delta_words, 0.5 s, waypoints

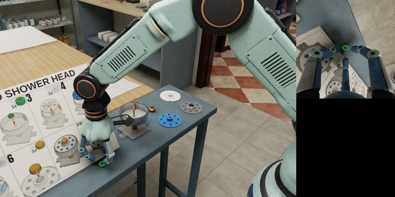R -136 544 546, -1 100 0, -28 -1 -96, 34, tips 0 -25 147, 21 12 146, -21 12 147. Base. Camera 590, 1 53 85, 100 -1 0

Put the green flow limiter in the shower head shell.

R right 1 down 33 tipaway 0 close 1i500500501m500500501
